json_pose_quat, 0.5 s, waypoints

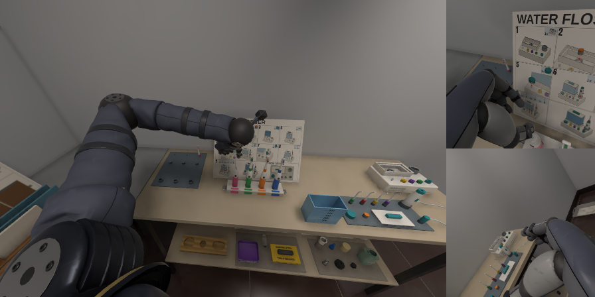R 338 -471 290, 71 67 -21, 69 -72 3, 96, tips 15 -12 123, 21 106 124, 4 106 125, -13 107 122, -28 104 102. L 534 288 202, 37 -9 -93, -28 -96 -1, 14, tips 15 -26 124, 15 -67 125, 6 -44 74, -10 -40 66, -22 -39 60. Base. Head 36 36. Camera 121 50 567, 66 47 -59, 58 -81 0
{"right": {"position": [0.338, -0.471, 0.290], "rotation": [0.224, -0.718, -0.301, -0.586], "gripper": 0.096, "thumb": [0.015, -0.012, 0.123], "index": [0.021, 0.106, 0.124], "middle": [0.004, 0.106, 0.125], "ring": [-0.013, 0.107, 0.122], "little": [-0.028, 0.104, 0.102]}, "left": {"position": [0.534, 0.288, 0.202], "rotation": [0.021, 0.971, -0.139, 0.191], "gripper": 0.014, "thumb": [0.015, -0.026, 0.124], "index": [0.015, -0.067, 0.125], "middle": [0.006, -0.044, 0.074], "ring": [-0.010, -0.040, 0.066], "little": [-0.022, -0.039, 0.060]}, "base": [0.000, 0.000, 0.000], "head": [0.621, 0.627]}

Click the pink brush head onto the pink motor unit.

{"right": {"rotation": [0.223, -0.718, -0.301, -0.586]}, "left": {"position": [0.552, 0.477, 0.159], "rotation": [0.039, 0.960, -0.205, 0.185], "gripper": 0.013, "index": [0.015, -0.068, 0.125], "middle": [0.006, -0.043, 0.074], "little": [-0.021, -0.039, 0.059]}, "head": [0.620, 0.627]}
